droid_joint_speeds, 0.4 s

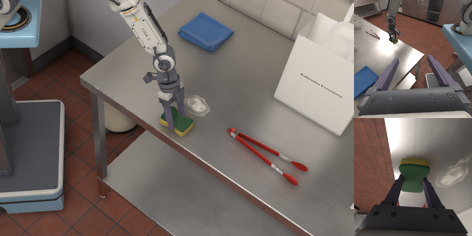R joints 24 60 86 -21 18 40, 785 -439 20, 22 -22 -95, 71 71 0, 47. L joints 14 21 123 58 77 39, 602 60 305, -7 -87 -48, -100 4 7, 80. Torso joints 841. Camera 554 -1338 1195, 15 61 -78, 99 -13 9

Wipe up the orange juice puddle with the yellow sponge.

[0.05, 0.04, -0.39, 0.24, 0.33, -0.30, 0.42, 0.00, 0.00, 0.00, 0.00, 0.00, 0.00, 0.00, 0.000]
